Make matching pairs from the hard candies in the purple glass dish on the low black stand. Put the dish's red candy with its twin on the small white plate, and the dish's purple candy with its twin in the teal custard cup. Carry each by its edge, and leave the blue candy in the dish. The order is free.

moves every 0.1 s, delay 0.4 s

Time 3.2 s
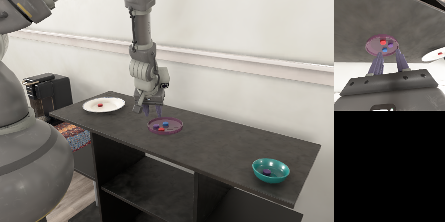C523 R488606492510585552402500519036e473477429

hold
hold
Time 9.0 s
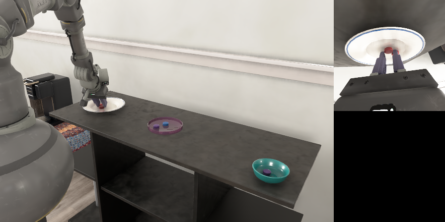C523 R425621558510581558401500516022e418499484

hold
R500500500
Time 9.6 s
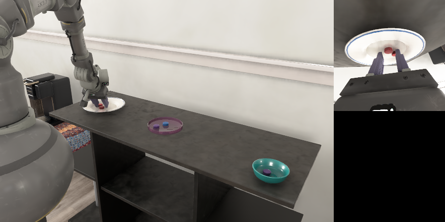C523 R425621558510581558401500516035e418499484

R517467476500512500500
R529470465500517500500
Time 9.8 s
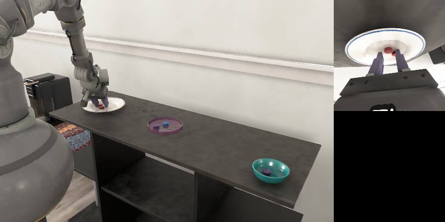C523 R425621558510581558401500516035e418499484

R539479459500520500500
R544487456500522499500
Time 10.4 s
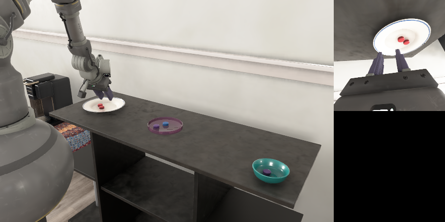C523 R436607545521580556407500536035e416484479

R543501459500523499500e509498497
R543502459500523499500
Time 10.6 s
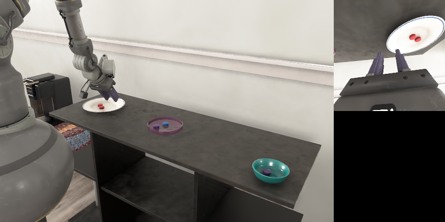C523 R443606538529580552412500548035e417481477

R545502458500523499500
R546504458500522499500
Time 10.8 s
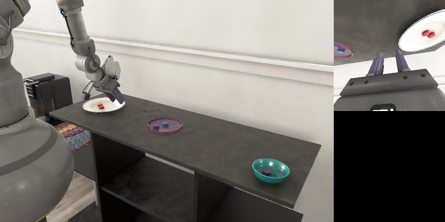C523 R450606530536580548420500559035e418480476

R547506460500521500500
R546509464500519500500
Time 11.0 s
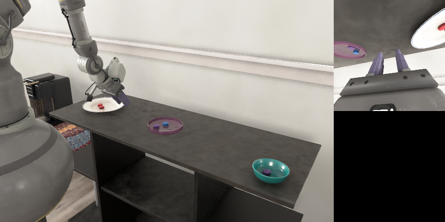C523 R458606524542580543428500570035e419479476

R539511473500515500500
R528512484500511499500
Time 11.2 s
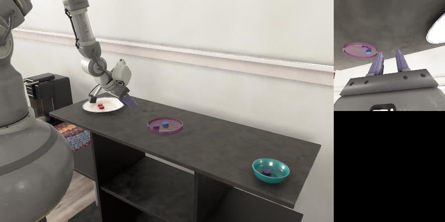C523 R465607516548579537439500579035e421479475

R517510493500506499500
hold
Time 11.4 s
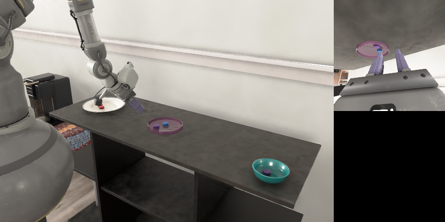C523 R474608509552579531449500586035e425480475

R502502499500501500500
hold
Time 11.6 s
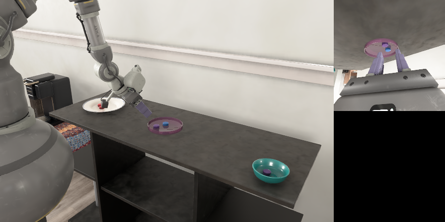C523 R480610504555579526457500590035e428481474

hold
R503504501
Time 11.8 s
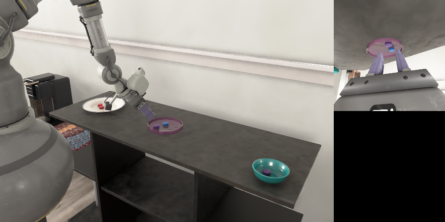C523 R483612504556579525460500592035e430484475

R506509502
R511515504
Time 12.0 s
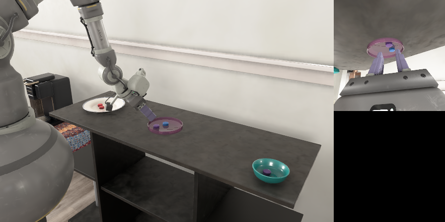C523 R483612503556579524461500592035e430485475

R513519506
R513519506
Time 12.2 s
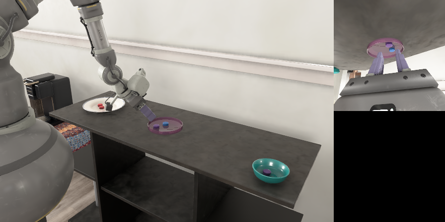C523 R483612503556579524461500592035e430485475

R511517505
R508511503
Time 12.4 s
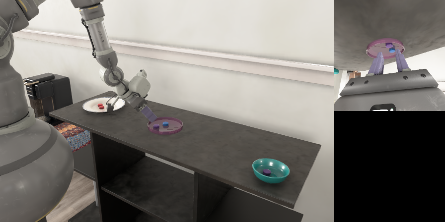C523 R485614504556579524461500592035e431486476

R505507502
hold
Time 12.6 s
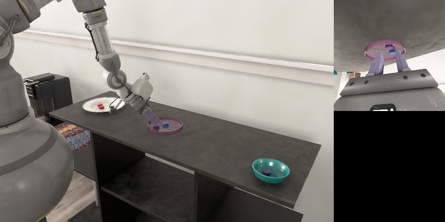C523 R487617505556579524461500592035e432489477

hold
hold
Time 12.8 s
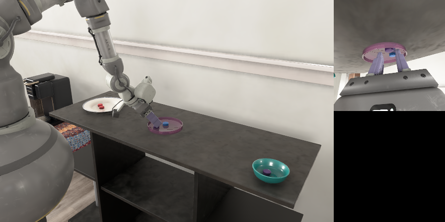C523 R489620506556579524461500592035e434493477

R500499500500500500480
hold
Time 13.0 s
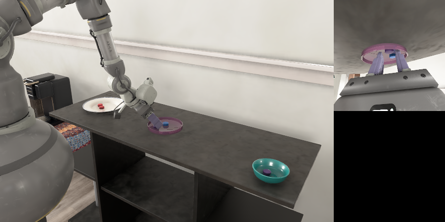C523 R490621506556579524461500592035e435494478

hold
R500500500
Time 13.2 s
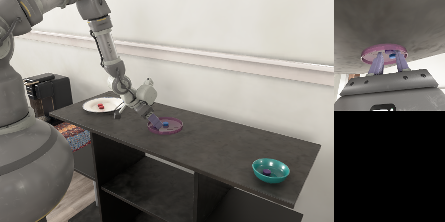C523 R490622506556579524461500592035e435495478

hold
hold
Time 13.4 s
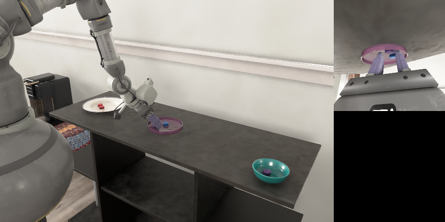C523 R490622506556579524461500592035e435495478

R500499500
R500492500
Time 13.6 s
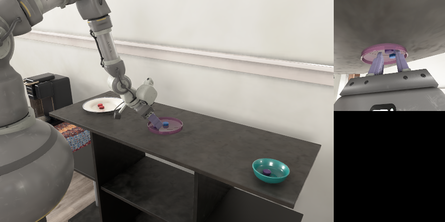C523 R490621506556579524461500592033e435495478

R501483498500501500490
R508469492500504500500
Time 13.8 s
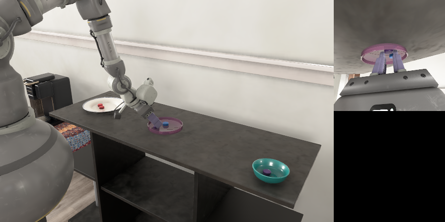C523 R490621506556579524461500592022e435495478

R517461482500508500500
R531463469500512500500
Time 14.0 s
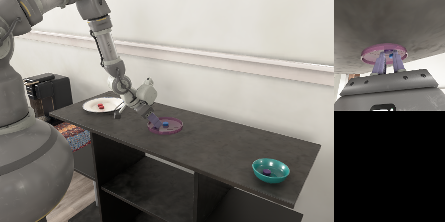C523 R490621506556579524461500592022e435495478

R541472458500515499500
R548483451499517499500
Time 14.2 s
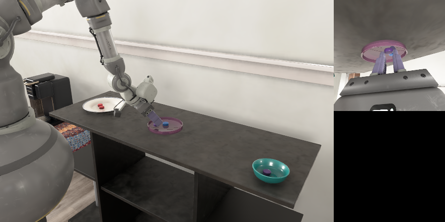C523 R490618506556579524461500592022e434493477

R550491448499518499500
R551495447500519499500
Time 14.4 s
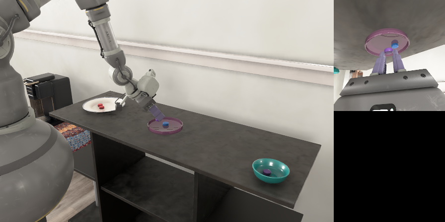C523 R493611503557579521466500594022e433487475

R551498447500520499500
R551499446500521499500
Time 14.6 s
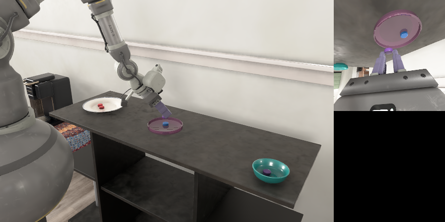C523 R501606495559579516474500597022e435483473

R551499447499521499500
R551500447499521499500
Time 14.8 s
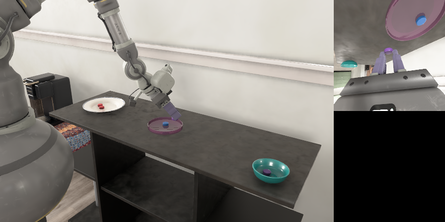C523 R509605486561579509485500599022e438482471

R550500447499520499500
R550500447500520499500
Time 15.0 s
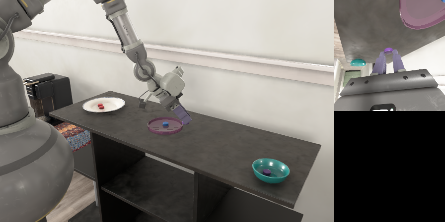C523 R518605477562579502497500600022e443483469

R550499447500520499500
R550499448500520499500
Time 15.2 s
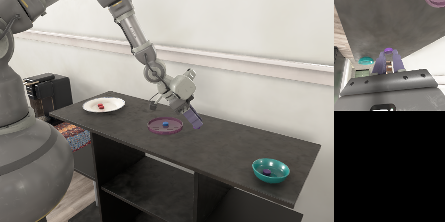C523 R527605467562578494510500599022e445486469

R549499449499519499500
R549501449499518499500e523559494
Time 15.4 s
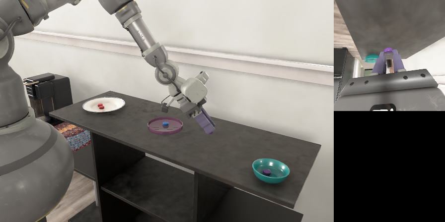C523 R536605458561578486522500598022e447491470

R549503449499517499500
R547506452500516499500
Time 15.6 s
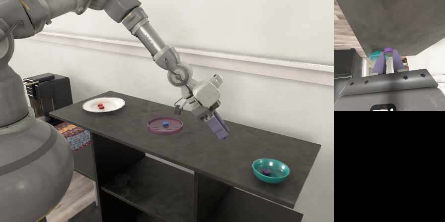C523 R545605449558578479534500594022e449499471

R543509456500514498500
R533512466500510499500
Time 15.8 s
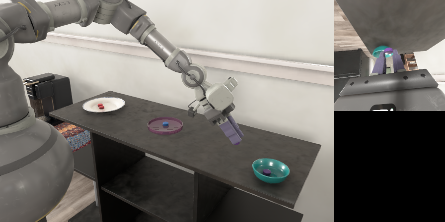C523 R553605440556578472545500589022e452509472

R522512477500506499500
R511508489500503499500
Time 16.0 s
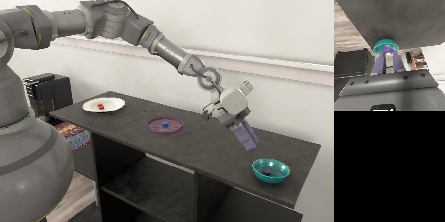C523 R562606431553578466554500584022e457518470

hold
hold
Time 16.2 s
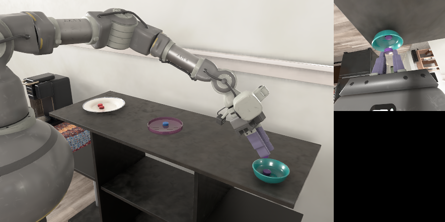C523 R569607423550578462561500579022e463526465

R500500500
hold
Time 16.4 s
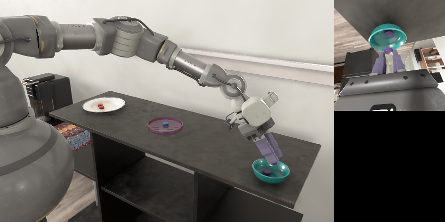C523 R573609419549578460564500577022e467531460

R500501500
R501505499500499500500
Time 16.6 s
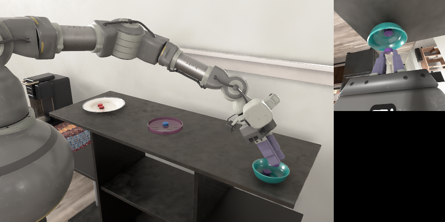C523 R573610419549577460564500577022e468532459

R503510499500497500500
R505516498500495500500
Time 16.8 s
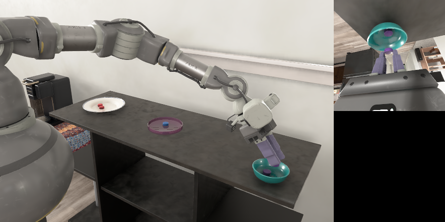C523 R573610419549577460564500577022e468532459

R505520499500494500500
R503520499
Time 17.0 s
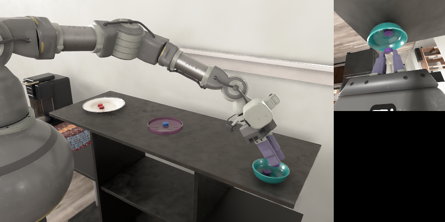C523 R574610419549577460564500577022e468532459

R501518500
R500512500500499500500
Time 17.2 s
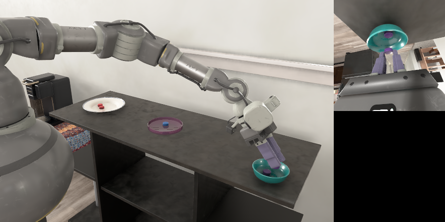C523 R574612419550577460563500578022e469533459

R500508500
hold
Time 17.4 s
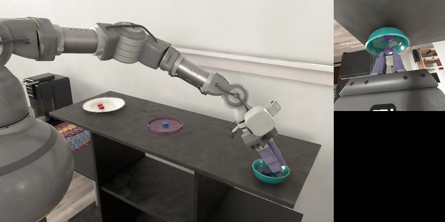C523 R575616419551577462560500580022e470534457

hold
hold
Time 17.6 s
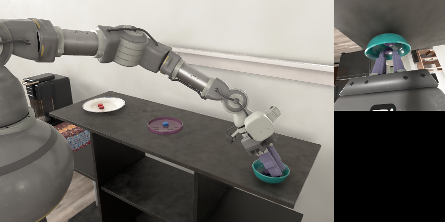C523 R575619418551577463559500581022e470537456

R500500500500500500510
R500500500500500500505
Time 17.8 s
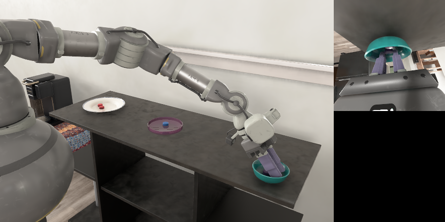C523 R575620419551577463559500581022e471538456

hold
hold
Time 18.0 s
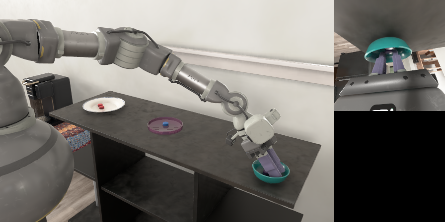C523 R575620419552577463559500581022e471538456

hold
hold
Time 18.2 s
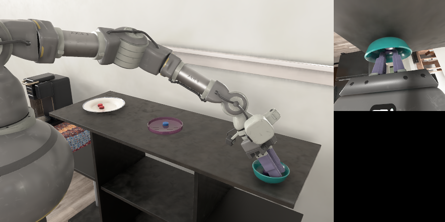C523 R575620419552577463559500581022e471538456

R499498500
R499494500
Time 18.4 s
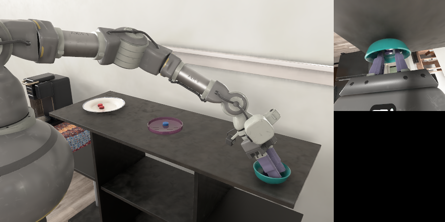C523 R575621419551577463559500581032e471538456

R498488501
R496479503e495486509
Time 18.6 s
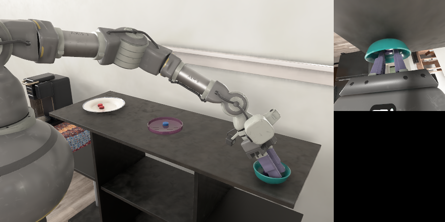C523 R575621419552577463559500581027e471538456

R494472504
R494472504
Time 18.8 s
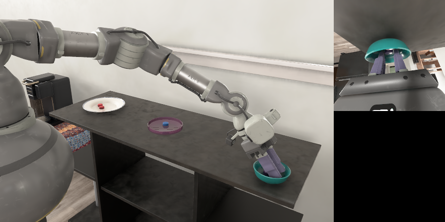C523 R575620418552577463559500581027e471538456

R495478503
hold
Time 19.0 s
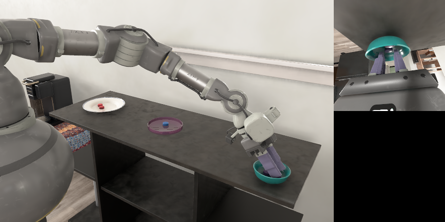C523 R575618419552577463558500581027e470537456

R498495501
hold
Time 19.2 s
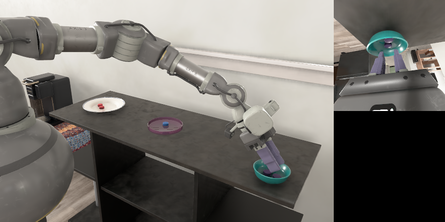C523 R574613420552577463558500581027e469533458

hold
hold
